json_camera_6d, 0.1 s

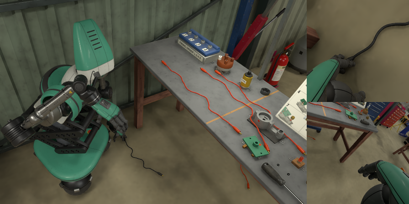R -170 89 1055, -5 74 67, 97 20 -15, 96, tips 15 -12 123, 21 106 124, 4 106 125, -13 107 122, -28 104 102. L -323 332 2198, -41 77 49, -78 -1 -63, 82, tips 15 -39 124, 23 -119 118, 4 -153 102, -14 -119 118, -27 -83 109. Base. Camera 1774, 5 -74 -67
{"right": {"position": [-0.170, 0.089, 1.055], "rotation": [0.249, -0.641, 0.726, 0.967, 0.204, -0.151], "gripper": 0.096, "thumb": [0.015, -0.012, 0.123], "index": [0.021, 0.106, 0.124], "middle": [0.004, 0.106, 0.125], "ring": [-0.013, 0.107, 0.122], "little": [-0.028, 0.104, 0.102]}, "left": {"position": [-0.323, 0.332, 2.198], "rotation": [0.479, 0.640, -0.601, -0.777, -0.011, -0.630], "gripper": 0.082, "thumb": [0.015, -0.039, 0.124], "index": [0.023, -0.119, 0.118], "middle": [0.004, -0.153, 0.102], "ring": [-0.014, -0.119, 0.118], "little": [-0.027, -0.083, 0.109]}, "base": [0.000, 0.000, 0.000]}

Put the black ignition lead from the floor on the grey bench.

{"right": {"position": [-0.170, 0.089, 1.055], "rotation": [0.249, -0.642, 0.726, 0.967, 0.204, -0.151], "gripper": 0.096, "thumb": [0.015, -0.012, 0.123], "index": [0.021, 0.106, 0.124], "middle": [0.004, 0.106, 0.125], "ring": [-0.013, 0.107, 0.122], "little": [-0.028, 0.104, 0.102]}, "left": {"position": [-0.323, 0.332, 2.198], "rotation": [0.478, 0.640, -0.602, -0.777, -0.012, -0.630], "gripper": 0.079, "thumb": [0.015, -0.039, 0.124], "index": [0.023, -0.119, 0.118], "middle": [0.004, -0.146, 0.109], "ring": [-0.014, -0.119, 0.117], "little": [-0.027, -0.083, 0.109]}, "base": [0.000, 0.000, 0.000]}
